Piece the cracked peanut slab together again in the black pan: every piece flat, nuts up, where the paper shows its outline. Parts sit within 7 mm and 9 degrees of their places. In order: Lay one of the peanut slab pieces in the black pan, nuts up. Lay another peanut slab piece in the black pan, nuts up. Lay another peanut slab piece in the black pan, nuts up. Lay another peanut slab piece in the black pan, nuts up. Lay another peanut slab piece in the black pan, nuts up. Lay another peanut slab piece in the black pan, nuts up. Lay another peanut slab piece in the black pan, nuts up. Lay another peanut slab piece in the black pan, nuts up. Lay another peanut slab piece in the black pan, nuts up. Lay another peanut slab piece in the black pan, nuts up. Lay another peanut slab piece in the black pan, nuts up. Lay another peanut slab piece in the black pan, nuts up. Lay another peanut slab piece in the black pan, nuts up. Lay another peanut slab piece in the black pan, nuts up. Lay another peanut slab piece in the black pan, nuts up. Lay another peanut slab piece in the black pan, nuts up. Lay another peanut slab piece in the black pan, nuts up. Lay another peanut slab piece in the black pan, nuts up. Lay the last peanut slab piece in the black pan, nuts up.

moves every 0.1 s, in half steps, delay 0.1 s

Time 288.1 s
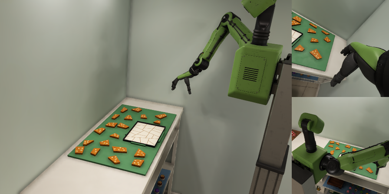C521 R567645672500600500414500550096t515488623i521606624m504606625r487607622e624533662

hold
Rm500498500
Ri498500500m500481499r500489501
Ri496500500m500456485r500458494
Ri495500500m502445462r502437467
Rm502459456r503450448
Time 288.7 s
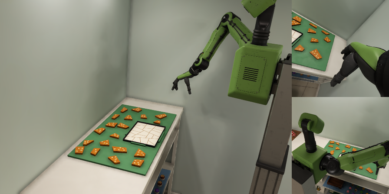C521 R567645672500600500414500550080t515488623i517606624m504561609r488562613e624533662

Ri498500500m502483469r502478458
Rr501496479
Rm500499494r500499493
Rm500500496r500500495
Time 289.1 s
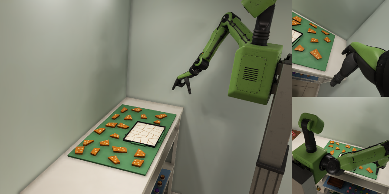C521 R567645672500600500414500550072t515488623i515605624m506544577r490539570e624533662

R500494500
R500480500r500501498e502482499
R500464500e497464499
R499456498e498456501
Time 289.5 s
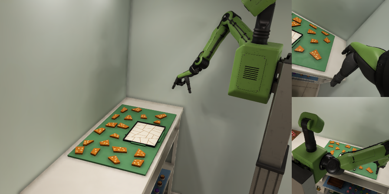C521 R567641672500600500413500550072t515488623i515605624m506544575r490540566e624529662

R501460497e500460500
R502474499e500472500
hold
hold
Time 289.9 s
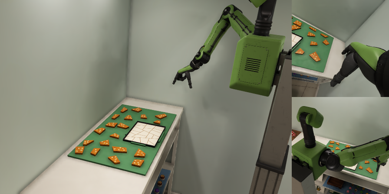C521 R567635672500600500414500550072t515488623i515605624m506544575r490540566e624523662

hold
hold
hold
R499498498
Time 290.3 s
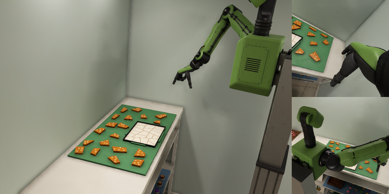C521 R567636672500600500414500550072t515488623i515605624m506544575r490540566e624523662

hold
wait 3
B500500502
B500500509
B500500520
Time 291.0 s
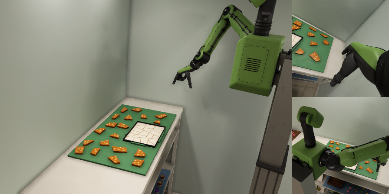C521 R567635672500600500413500550072t515488623i515605624m506544575r490540566e623523662

R497500499 B500500531
B500500540
B500500548
R498500499 B500500556
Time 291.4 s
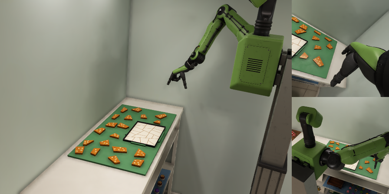C521 R554635665500600500409500541072t515488623i515605624m506544575r490540566e609523660

B500500564
B500500570
R498500498 B500500574
B500500578
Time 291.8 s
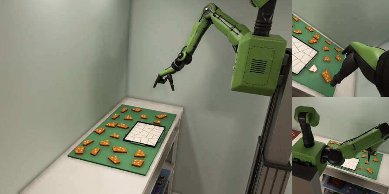C521 R530635646500600500403500522072t515488623i515605624m506544575r490540566e584523652

B500500579
R500498498 B500500580
B500500580
B500500578
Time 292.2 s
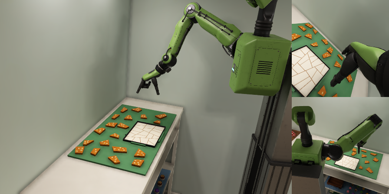C521 R507635619500600500400500498072t515488623i515605624m506544575r490540566e558523636

B500500575
B500500570
B500500564
B500500557
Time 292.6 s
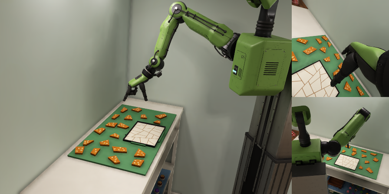C521 R492635589500600500403500476072t515488623i515605624m506544575r490540566e538523618

R502500501 B500500549
B500500540
R501500503 B500500531
B500500521
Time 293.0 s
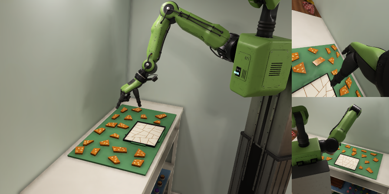C521 R487635569500600500407500463072t515488623i515606624m506544575r490540566e529523605

B500500511
R502498504
hold
R502500501
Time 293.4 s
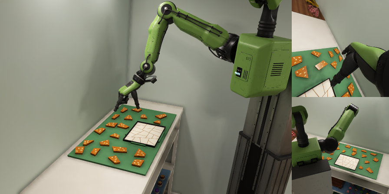C521 R486635565500600500408500460072t515488623i515605624m506544575r490540566e528523604

hold
hold
hold
E492501
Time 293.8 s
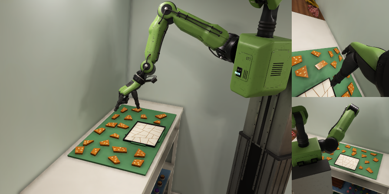C521 R486636565500600500408500460072t515488623i515605624m506544575r490540566e528523604

E472502
E443504
E412506
E383508
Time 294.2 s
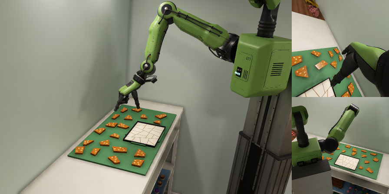C521 R486636565500600500408500460072t515488623i515605624m506544575r490540566e528523604

E361510
E347511
E343511
E349511
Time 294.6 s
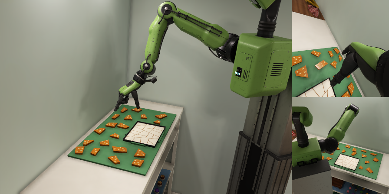C521 R486636565500600500408500460072t515488623i515605624m506544575r490540566e528523604

E364510
E387508
E417506
E451503
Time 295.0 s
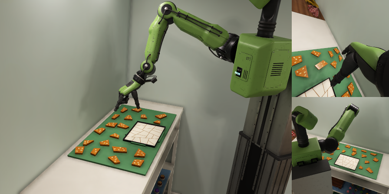C521 R486636565500600500408500460072t515488623i515605624m506544575r490540566e528523604

hold
hold
hold
hold
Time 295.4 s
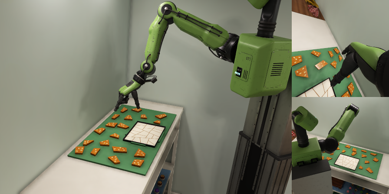C521 R486636565500600500408500460072t515488623i515605624m506544575r490540566e528523604

hold
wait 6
R506522535503502503500t500508501i500492501
R511542572506506502500t500512501i500489501
R517550590507508504500t500512501i500487501
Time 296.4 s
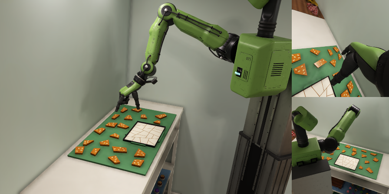C521 R487640572499600502407500462061t515495624i515598625m506544575r490540566e530528612

R518550591507508504500t500513500i500487500
R519546587510508504500t500513500i500487500
R522544584512510505500t500502500i500498500
R525544584513510503500t500512500i500488500m500500498r500500499
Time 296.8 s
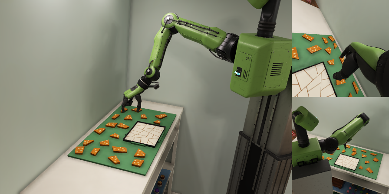C521 R491650592496600509405499468040t515509624i515584625m506544575r490540566e539540628

R525542586511510502500t500503500i500497500m500500499r500499500
R523540588513510504500r500499500
R523538588514510502500t500499500m500500501r500500501
R526538588514510502500
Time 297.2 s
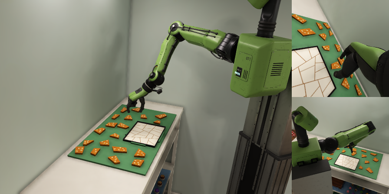C521 R496659612495598518403500475035t515512624i515580625m506544574r490540566e551551639

R528536586514510502500t500501500r500501500
R529534588514512502500
R529534588516512501500
R530534586516512501500
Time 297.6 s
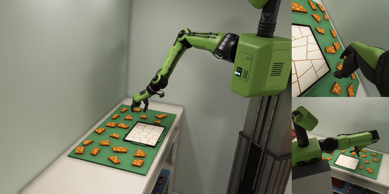C521 R503667631496596529401501484035t515513624i515581625m506544574r490541566e564561647

R530534586516514501500
R532534587517514499500
R533532580517512499500
R521520548511508499500
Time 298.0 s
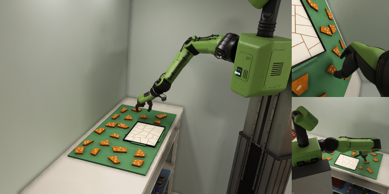C521 R510674650500592540400503493035t515513624i515581625m506544574r490541566e577571650

hold
hold
hold
hold
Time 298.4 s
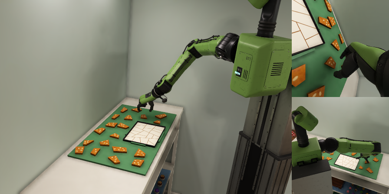C521 R511675652500591542400503495035t515513624i515581625m506544574r490541566e578572650

R500500500
hold
hold
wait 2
R494516500497498503500
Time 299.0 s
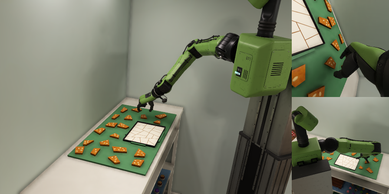C521 R510675652500591542400503495035t515513624i515581625m506544574r490541566e579573650

R492534500495494506500
R493540499495496506500
R494538498
R496530496500498503500
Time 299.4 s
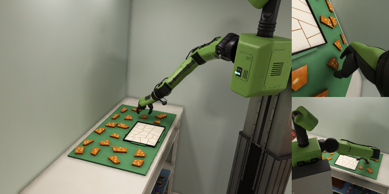C521 R509682652496592539400499492035t515513624i515581625m506544574r490541566e587587647

R498520496499498501500
R499510499
hold
hold
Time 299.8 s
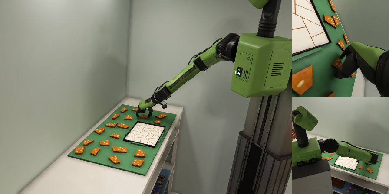C521 R509684651495592539400498491035t512513624i515581625m506544574r490541566e589590646

R497502503500500500500t504500500
R499498501501500499500t504504500i500496500
R499498501500500500500t503505500i500495500
R499500501497502500500i500495500
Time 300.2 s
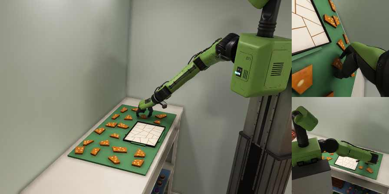C521 R509684651496592539400499491033t514514624i515579625m506544574r490541566e588589646

Rt501504500i500497500
R497500500499500501500t501504500i500496500m500500499r500500499
Rt501505500i500495500m500500497r500500497
hold
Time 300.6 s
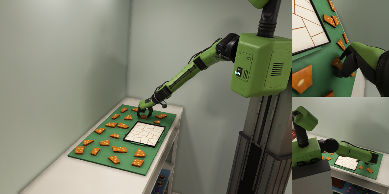C521 R509684651495592538400498492027t514517624i515574625m506544574r490541566e588589646

Rt501506499i500496499m500500497r500500497
R499502499t501506499i500496499m500500497r500500497
Rm500500497
Ri500498500m500500497r500501498
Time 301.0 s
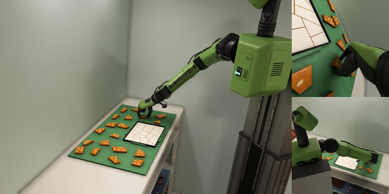C521 R509684651495592538400498492020t514522624i516569624m506544569r490541561e588589646

R500500500500500500500t501502500
R499488501
R497470503500502497500t501502500i500498500
R499456501501502496500t500502500m500500501
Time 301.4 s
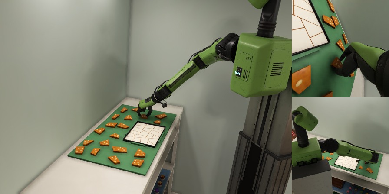C521 R509681652496592538400499492018t515523624i516569625m506544567r490542560e586585648

R500452497504504496500
R500462494504504496500t499503500i500497500
hold
Rt500503500
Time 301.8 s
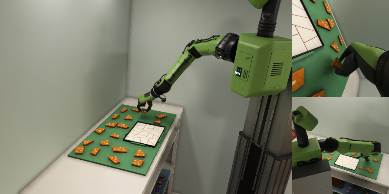C521 R509674651499592540400502494018t514524624i515568625m506544568r490542560e577572650

Rt500503500i500496499
hold
Rt500504499i500495499
hold
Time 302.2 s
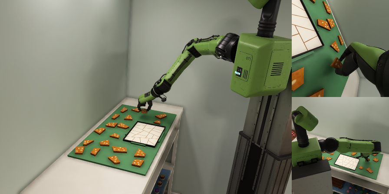C521 R509674651499592540400502494017t514524624i515568625m506544568r490542560e577571650

R500498497
hold
hold
hold
B500500505
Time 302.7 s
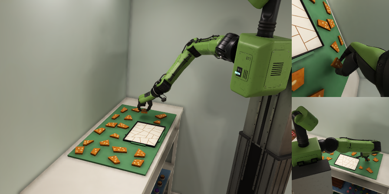C521 R509674651499592540400502494017t514524624i515568625m506544568r490542560e577571650

B500500519
B500500538
R497498497 B500500552
B500500559
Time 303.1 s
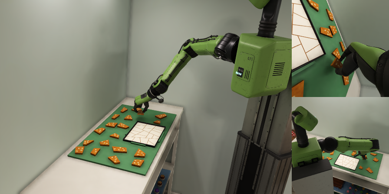C521 R498674639495592540401502484017t514524624i515568625m506544568r490542560e566571644

R499498496 B500500556
B500500547
B500500530
R502500503
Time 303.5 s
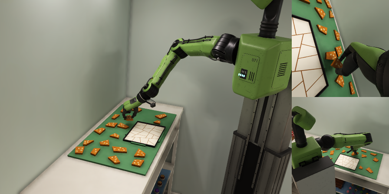C521 R485674618490592539404502471017t514524624i515568625m506544568r490542560e552571634

R503500505
R502500503500500500500
hold
hold
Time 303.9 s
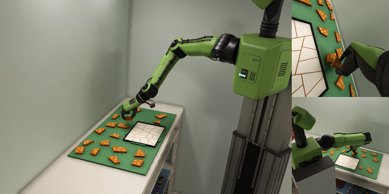C521 R486674619490592539404502471017t514524624i515568625m506544568r490542560e552571634

hold
R497500485497486495500
R493498473493474493500
R493498469492470491500
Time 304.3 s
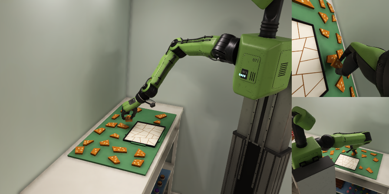C521 R485674616489593536408504462017t514524624i515568625m506544568r490542560e550569633

R494498467490468490500
R500498468490468490500
R504498471489470491500
R508498473489470491500
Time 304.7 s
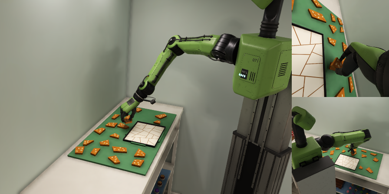C521 R485674609489596526420507441017t514524624i515568625m506544568r490542560e547566632

R509496474489470491500
R513496476489470491500t499503500
R517494476489470491500
R523494477489470491500
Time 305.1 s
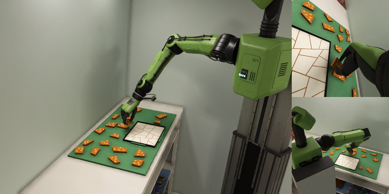C521 R488673603491598515436506424017t514524624i515567625m506544568r490542560e545565631

R527496479487470492500
R537498484484470491500
R544502489486474490500t500505499i501496499
R530502494491484494500
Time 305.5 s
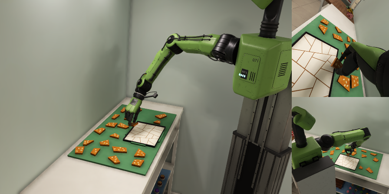C521 R495673599495600504454501411017t513524624i515567625m506544568r490542560e546565631

hold
hold
hold
hold
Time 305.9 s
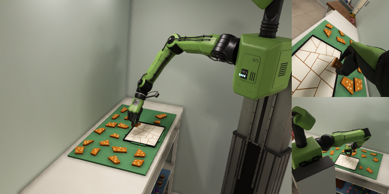C521 R497673599495600502456500410017t513524624i516568625m506544568r490542560e546565631

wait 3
Rt501504499
hold
hold
R501512497508502509500
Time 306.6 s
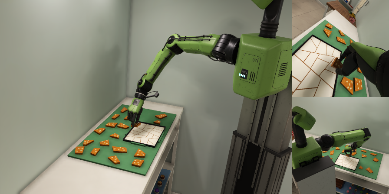C521 R497673599495600502456500410017t513524624i516568625m506544568r490542560e546565631

R502522496515506519500
R504524495520508522500
R505522497520506522500
R506524498513504523500
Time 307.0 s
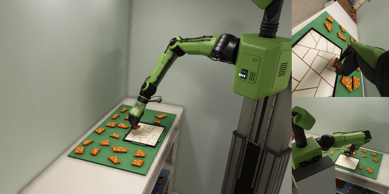C521 R497677598481597516452505413017t514524624i516568625m506544568r490542560e551570634

R504526499508504522500
R503526501503502518500
R502522499501500512500
R500514500500500507500
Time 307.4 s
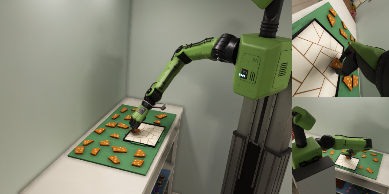C521 R497683599469593520450502413017t514524624i516568625m506544568r490542560e562581636

R497506499t502504500
hold
R497500499500500500500
hold
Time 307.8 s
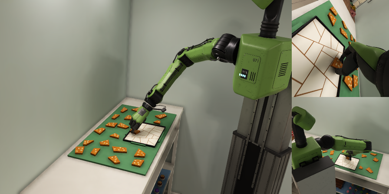C521 R497683599468593520450501413017t515524625i516567625m506544568r490542560e563583635

R500500500
Rt500504499i500498500
Rt500501500i500499500
Rt500499500i500501500
Rt500497500i500502500
R500496500499500498500t500496500i500503500
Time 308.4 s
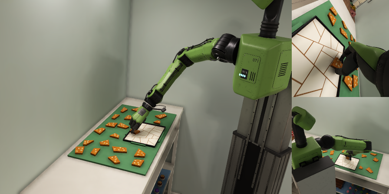C521 R497683599468593520450501413018t515523625i515568625m506544568r490542560e563583635

R498484501497500492500i500503500
R496472501496498483500t500497500m500500502r500500502
R494468502491496477500t501499500i500502500m500500504r500499504
R492468503487494475500i500502500m500500504r500499504
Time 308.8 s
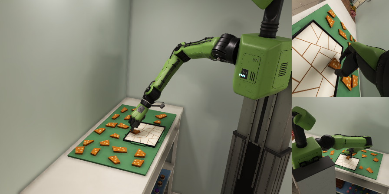C521 R496678599478596515451503413024t515519625i516572625m506544570r490541562e554573635

R489470505486494476500m500500504r500499503
R488470508485496479500i500501500m500500502r500500502
R493480505491498487500
R498492501497498495500m500500501r500500501
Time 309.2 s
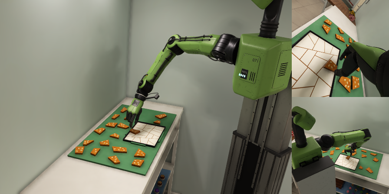C521 R494673600492600506455501411025t515519625i516574625m506544573r490541565e546565631

hold
hold
R500500500
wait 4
B500500504
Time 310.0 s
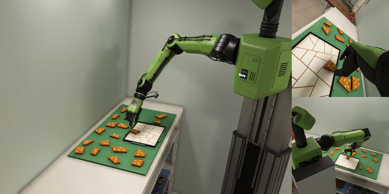C521 R495673600492600505455501411025t515519625i516574625m506544574r490540566e546565631

B500500517
B500500535
R499500496 B500500551
R499500494 B500500560
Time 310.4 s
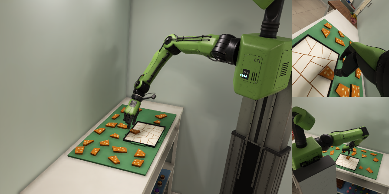C521 R490673587492600504464501407025t515519625i516574625m506544574r490540566e538565623

B500500564
B500500562
B500500554
B500500540
